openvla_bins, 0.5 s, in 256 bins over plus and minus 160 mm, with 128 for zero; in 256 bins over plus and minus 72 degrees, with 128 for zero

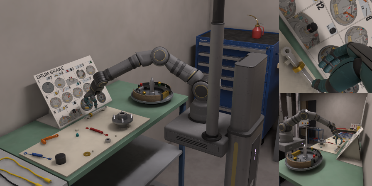R -252 70 1841, 18 81 56, -82 -19 54, 24, tips 13 21 105, 20 57 105, 5 57 105. Base. Camera 1689, -3 -92 -38

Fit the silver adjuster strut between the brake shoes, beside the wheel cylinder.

129 150 137 128 128 128 75 128 128 128 128 128 128 128 128 128 128 128 128
